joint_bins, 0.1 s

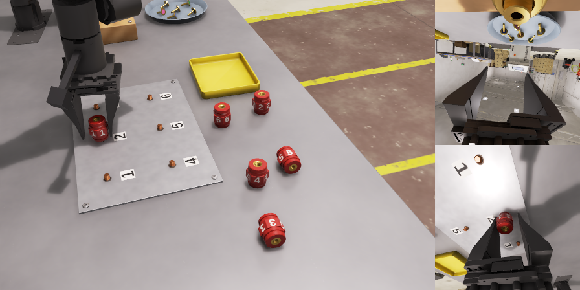R joints 38 2 125 53 90 -53, 263 -185 23, -1 -1 -100, -100 -1 1, 40. L joints -1 -39 155 1 86 -6, 358 296 106, 89 -6 -46, 10 99 7, 75. Camera 395 -759 435, 8 78 -63, 99 -12 -2

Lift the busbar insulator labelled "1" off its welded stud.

122 132 124 128 128 166 137 128 128 128 128 128 128 255
